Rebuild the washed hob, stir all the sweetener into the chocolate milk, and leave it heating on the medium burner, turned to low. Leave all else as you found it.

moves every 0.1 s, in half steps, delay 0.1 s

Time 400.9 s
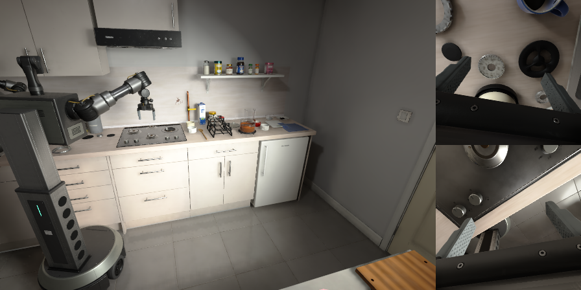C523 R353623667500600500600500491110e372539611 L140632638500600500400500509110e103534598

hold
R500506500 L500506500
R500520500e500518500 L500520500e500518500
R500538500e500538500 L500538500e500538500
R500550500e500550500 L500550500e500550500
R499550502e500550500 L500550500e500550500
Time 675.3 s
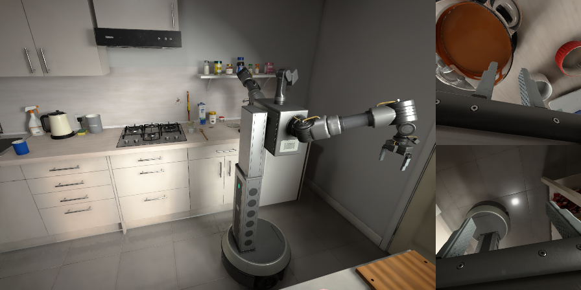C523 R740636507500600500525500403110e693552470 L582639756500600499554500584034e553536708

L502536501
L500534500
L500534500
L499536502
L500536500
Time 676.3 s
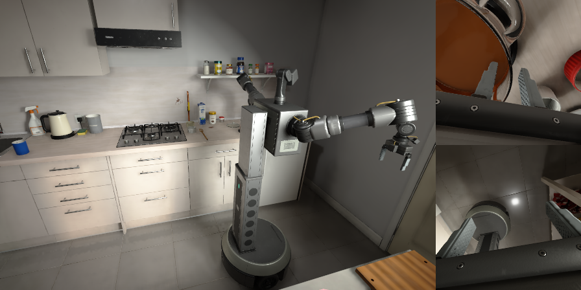C523 R740636507500600500525500403110e693552470 L583654757500600500554500584034e553547714

hold
L500500500500500500466
hold
hold
hold
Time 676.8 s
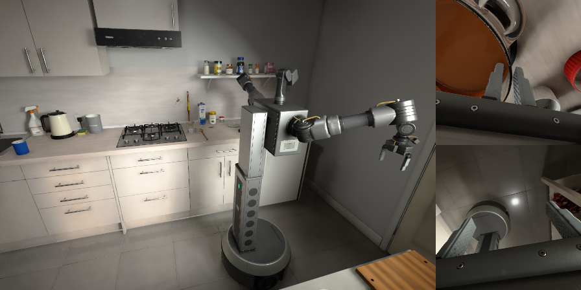C523 R740636507500600500525500403110e693552470 L583655757500600500554500584010e553547714

hold
hold
hold
hold
L501484498
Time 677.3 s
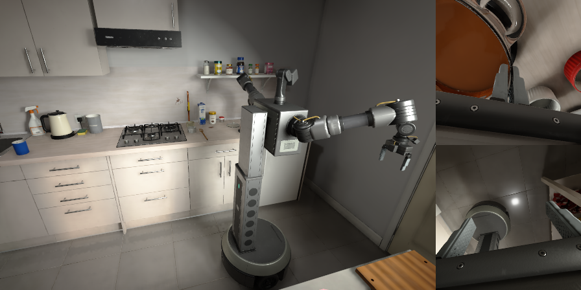C523 R740636507500600500525500403110e693552470 L582655757500600500554500584004e553547715

L501466498
L501442498
L497426498
L498418509
L498426529498502503500
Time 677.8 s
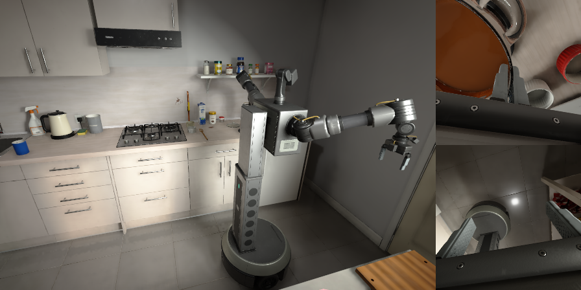C523 R740635507500600500525500403110e693552470 L583645757501600502554498584004e552542711

L497442550
L497460560496504502500
L497474553
L498480536
L498484513
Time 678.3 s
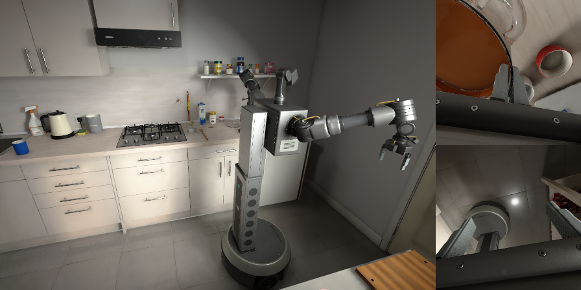C523 R740636507500600500525500403110e693552470 L582636770502600501556498583004e558539712

hold
L498488493
hold
L498492496494500505500
hold
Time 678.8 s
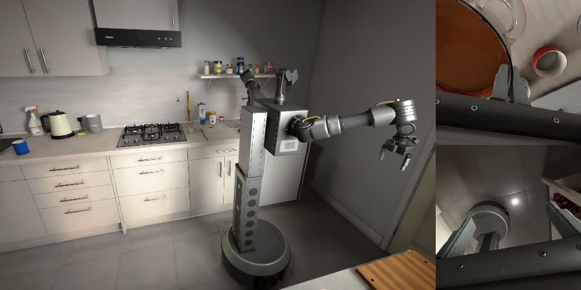C523 R740636507500600500525500403110e693552470 L582635772502600502556497583004e560540713

L498490493494500505500
hold
hold
L498490493495500504500 B499500500
B495500500
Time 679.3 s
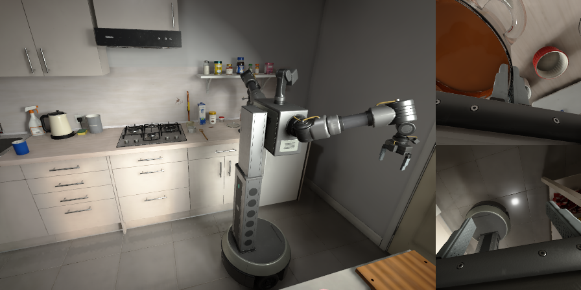C523 R740636507500600500525500403110e693552470 L582635771501600501556499583004e561540713

B490500500
B484500500
B479500500
B473500500
B468500500
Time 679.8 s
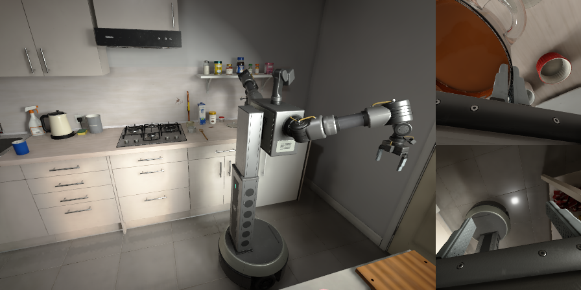C523 R733636505500600500525500403110e687552468 L576635770501600500556500583004e555540712

L496490495 B463500500
B459500501
B454500501
B449500500
B445500500
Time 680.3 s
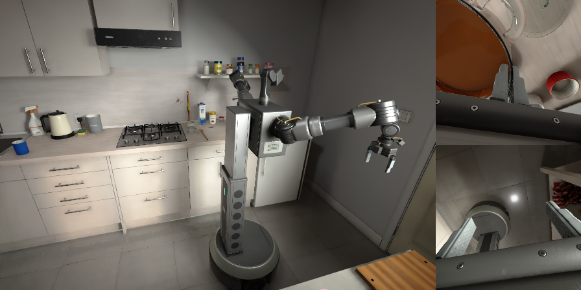C523 R713636500500600500525500403110e669552464 L555635765501600500556500583004e536540707

B442500500
B439500500
B435500500
B432500500
B429500500
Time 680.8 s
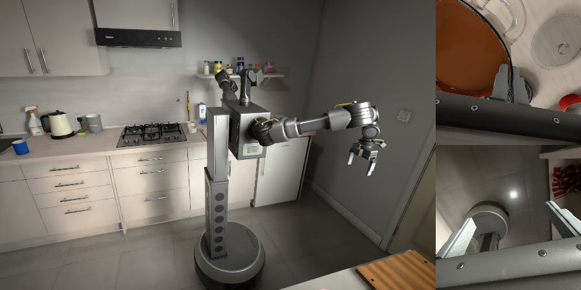C523 R683636492500600500525500403110e639552456 L525635757501600500556500583004e507540699

B427500500
L495488494495500504500 B426500500
L498490493 B424500500
B423500500
B422500500
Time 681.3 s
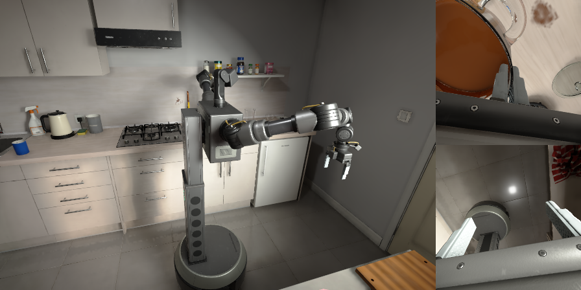C523 R645636483500600500525500403110e602552447 L487635747500600500556500583004e470540690

B421500500
B421500500
B423500501
L499490494 B423500501
B425500500
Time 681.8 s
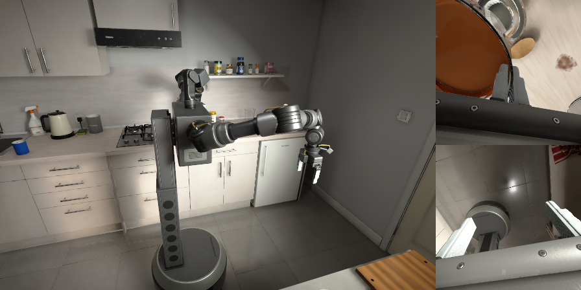C523 R605635473500600500525500403110e562552437 L447635737501600500556500583004e430540680

B426500500
B429500500
B430500500
B433500500
B437500500
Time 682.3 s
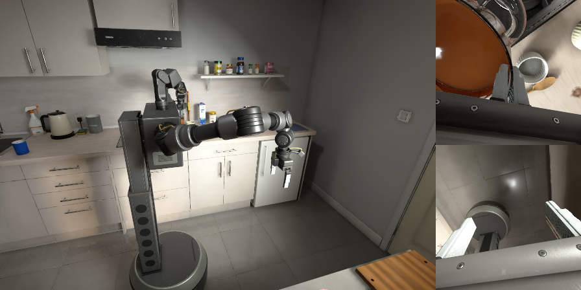C523 R569636463500600500525500403110e526552427 L411635728501600500556500583004e394540671

B440500500
B443500500
B447500500
B452500500
B456500500
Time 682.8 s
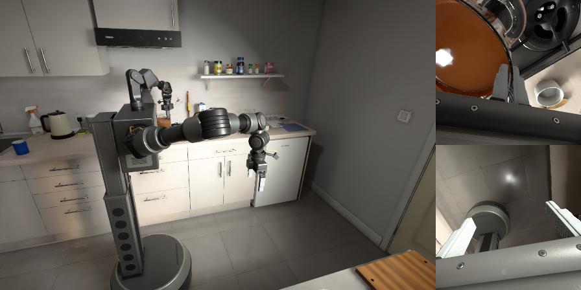C523 R540635456500600500525500403110e496552420 L382635720501600500556500583004e364540663

B460500500
B466500500
B471500500
B477500500
B481500500
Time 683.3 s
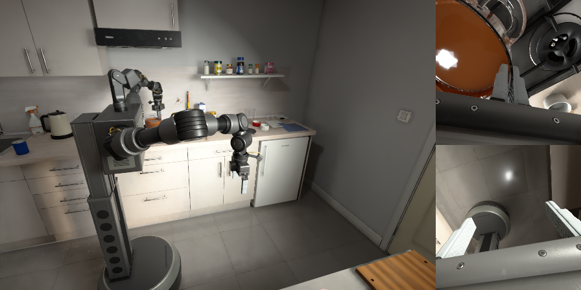C523 R522635451500600500525500403110e477552415 L364635716501600500556500583004e345540658

B487500500
B493500500
hold
hold
hold
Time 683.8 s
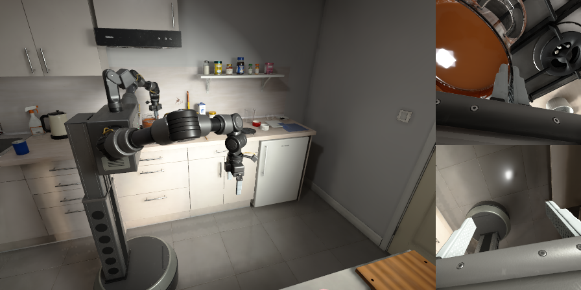C523 R518635450500600500525500403110e471552413 L359635715501600500556500583004e339540656

hold
hold
L489496492
L486506489
L486524489496500505500
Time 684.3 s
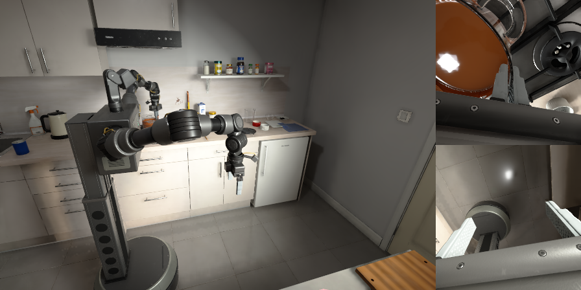C523 R518636450500600500525500403110e471552413 L359636715500600500556500583004e339540657

L492536491
L496536495
L498526493
L498516493
L498508493
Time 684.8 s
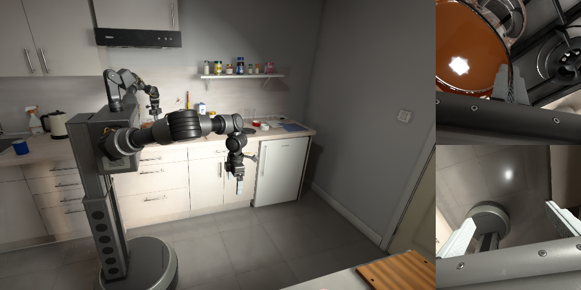C523 R518636451500600500525500403110e471552413 L358645714500600500556500583004e337546659

L498504493
L498502493
L498500493
hold
hold
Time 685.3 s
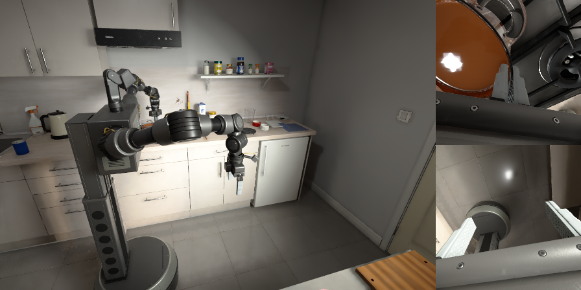C523 R518636450500600500525500403110e471552413 L358648714500600500556500583004e337548660

hold
L500492500495500504500
hold
hold
hold
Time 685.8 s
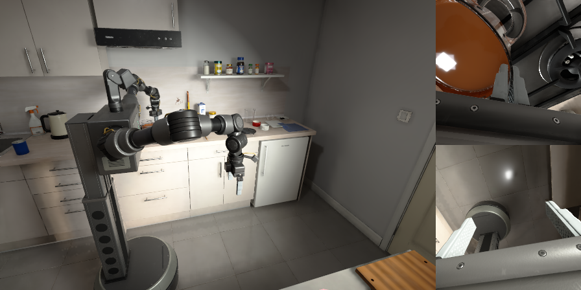C523 R518636450500600500525500403110e471552413 L358648714499600499556501583004e338548660

hold
L500490497495500504500
hold
hold
hold
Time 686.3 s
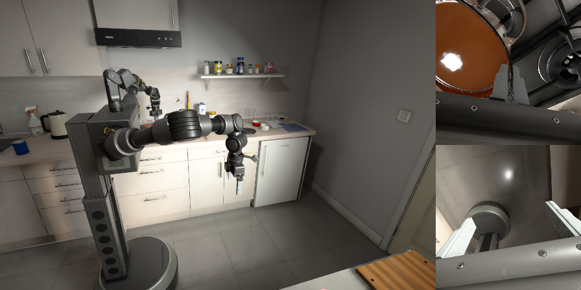C523 R518636450500600500525500403110e471552413 L358648715499600499556501583004e338548660

hold
L498496493501500498526
L496500492
L496502489500500500500
hold
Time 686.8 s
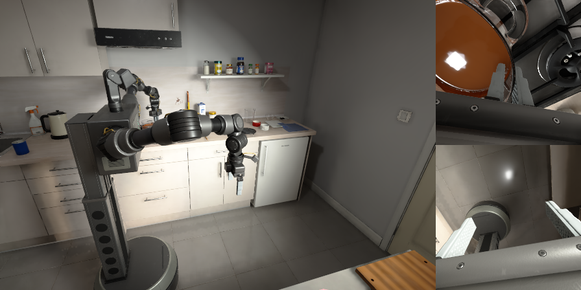C523 R518636450500600500525500403110e471552413 L358647714500600501556499583020e337548660

hold
L500502500
hold
hold
hold
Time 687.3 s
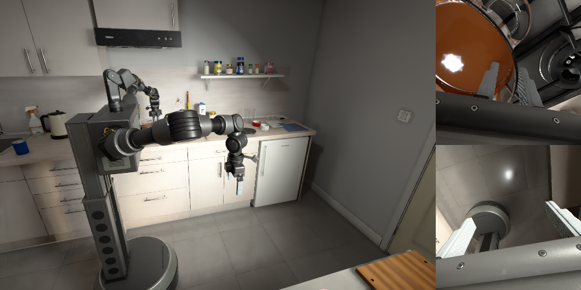C523 R518636450500600500525500403110e471552413 L358648713500600500556500583030e337548660

L500480500
L500456500
L500426500
L497412498500502500530
L481408498501516498500
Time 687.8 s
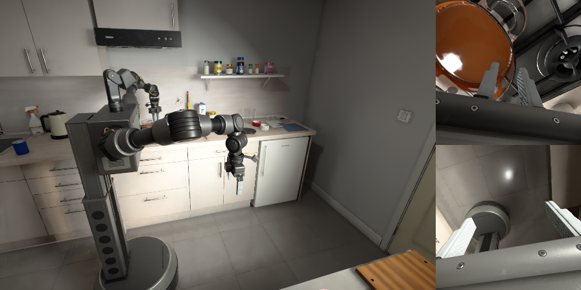C523 R518636450500600500525500403110e471552413 L358638714500600500556500583030e337543658

L460418500500534497500
L430446502499558494500
L406476504498580493500
L393502499499596492500
L392512493502604491500
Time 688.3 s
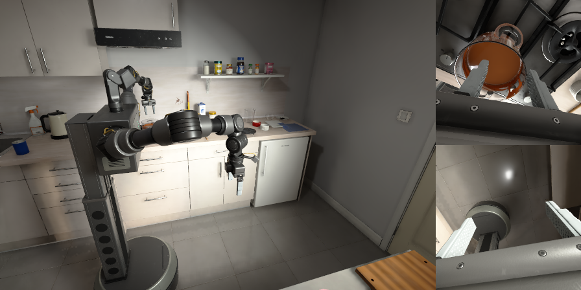C523 R518636450500600500525500403110e471552413 L346624714503600500581498558060e334533650

L401516485503604490500
L414518475504604491500
L429520464506604489500
L442522454508606489500
L456526442510606487500
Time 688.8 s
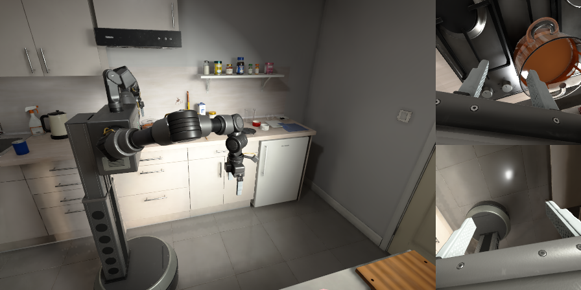C523 R518636450500600500525500403110e471552413 L323629709510599496596490474060e326533647

L472530431510606487500
L489534419511604486500
L503538410512604487500
L517546398514604485500
L525554391514604485500
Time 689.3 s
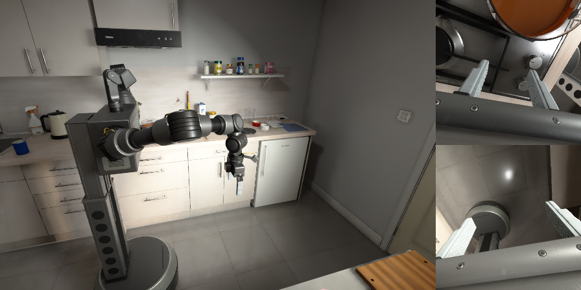C523 R518636450500600500525500403110e471552413 L317637689517598493530489405060e323528641

L529568396514594485500
L529580406514582485500
L524578433508558489500
L514566458505536494500
L505540484502518497500
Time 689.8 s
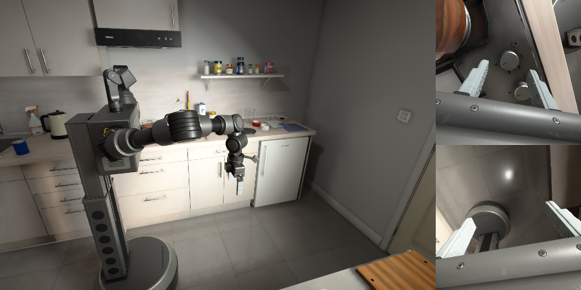C523 R518636450500600500525500403110e471552413 L324655667522597491464499407060e325529644

L502516494
hold
hold
hold
L500520503
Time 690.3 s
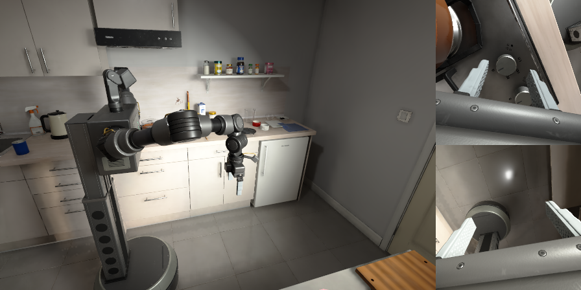C523 R518636450500600500525500403110e471552413 L324658666523597490459500409060e325533646

L500540503499498502500
L502548501
L500542503
L502534501
L501528498
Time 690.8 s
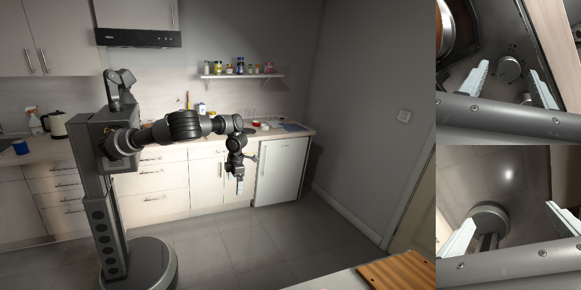C523 R518636450500600500525500403110e471552413 L325667667522597490460500409060e324539650

L498516499
hold
hold
L500498500502500501492
hold
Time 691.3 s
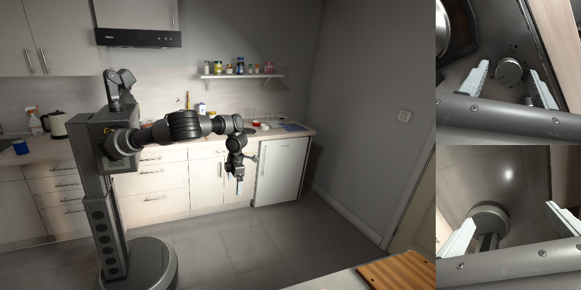C523 R518636450500600500525500403110e471552413 L325670666522597490460500409060e323542652

L501498498500500500500
L501500498500500500492
hold
L500500500500500500492
hold
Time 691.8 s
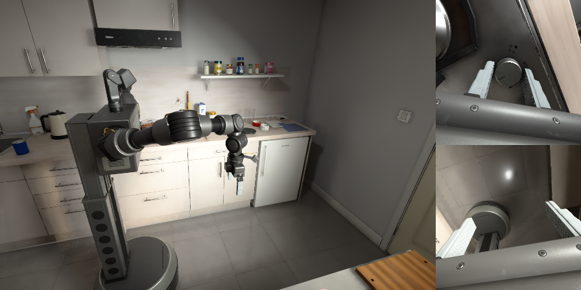C523 R518636450500600500525500403110e471552413 L325670666522597490460500409039e324542652

L500500500500500500492
hold
hold
hold
hold
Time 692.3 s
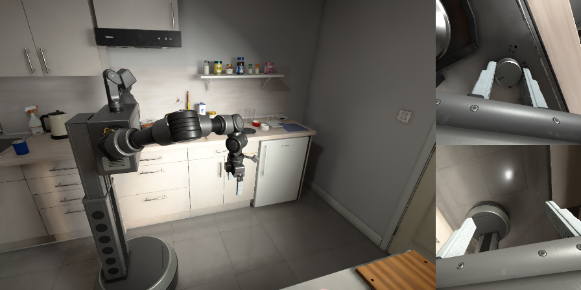C523 R518636450500600500525500403110e471552413 L325670666522597490460500409039e323542652

L499500502500482500500
L499500502498462499500
L499500502500444497500
L499500502501434498500
L499500502500428500500
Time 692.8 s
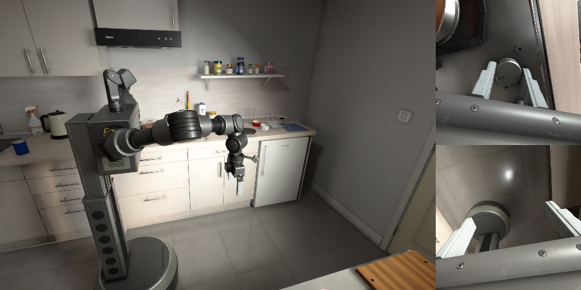C523 R518636450500600500525500403110e471552413 L325670666524597496484500401039e321542651

L499500502500426500500
L499500502500426500500
L499500502500426500500
L499500502500426500500
L499500502500428500500
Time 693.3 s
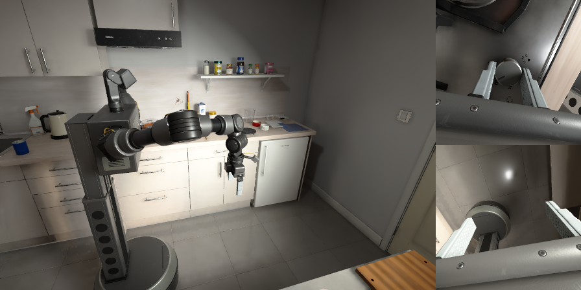C523 R518636450500600500525500403110e471552413 L325670667522597511545499411039e315541647

L498500503499428502500
L498500503499428502500
L498500503499426502500
L499500502502426501500
L499500502502426501500
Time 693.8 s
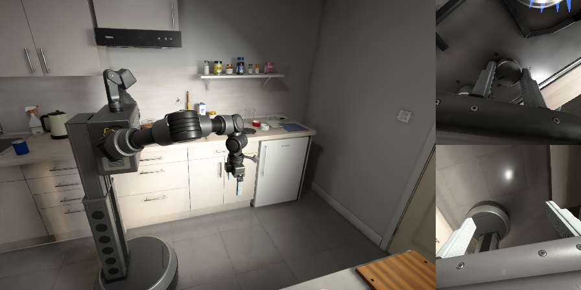C523 R518636450500600500525500403110e471552413 L325670667512597520588499452039e315540646

L499500502502426501500
L499500502499428502500
L499500502499428502500
L499500502499428502500
L497500500502426501500
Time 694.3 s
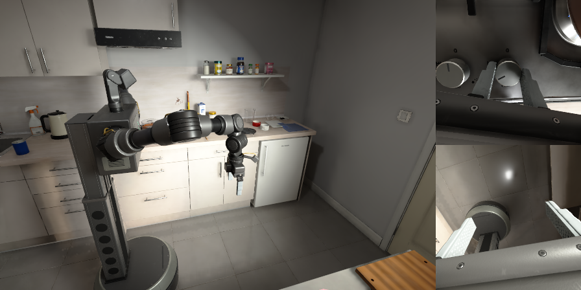C523 R518636450500600500525500403110e471552413 L324670667498597523599499511039e319539648

L497500500500426503500
L497500500500426503500
L497500500499426502500
L499500502499428502500
L499500502499438502500
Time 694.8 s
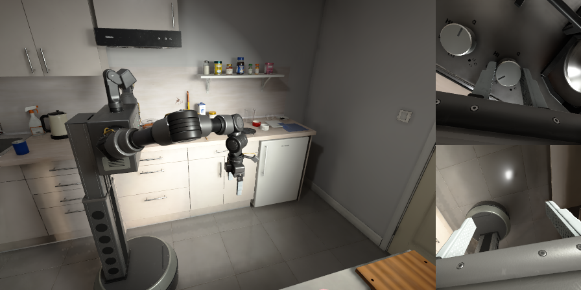C523 R518636450500600500525500403110e471552413 L324670667485597518575499566038e327539652

L499500502499450502500
L499500502499470502500
hold
hold
hold
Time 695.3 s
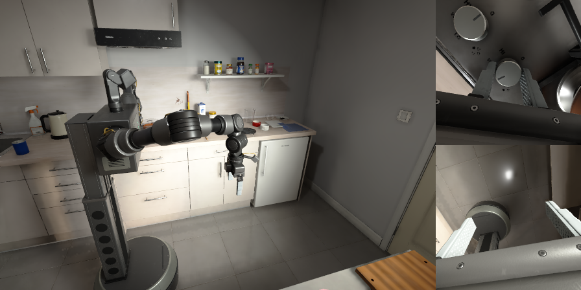C523 R518636450500600500525500403110e471552413 L324670667480597513554500584039e330540654

L499500502500498500522
hold
hold
hold
hold
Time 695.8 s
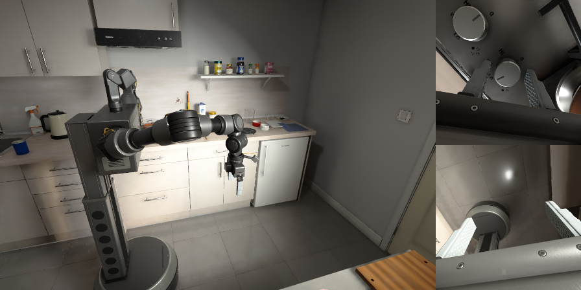C523 R518636450500600500525500403110e471552413 L324670667480597513553500585060e330540653

hold
L498488499
L498466499
L488442503
L470426507
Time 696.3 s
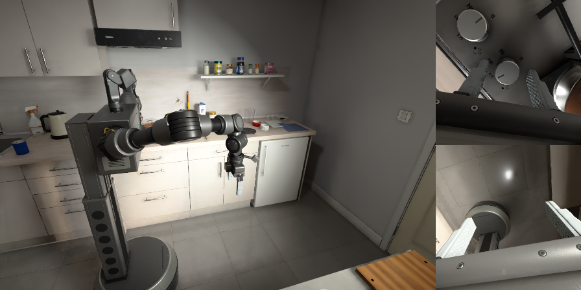C523 R518636450500600500525500403110e471552413 L323666667480597513553500585061e330537652

L443426512
L414436520
L397448527
L390456529
L403462525
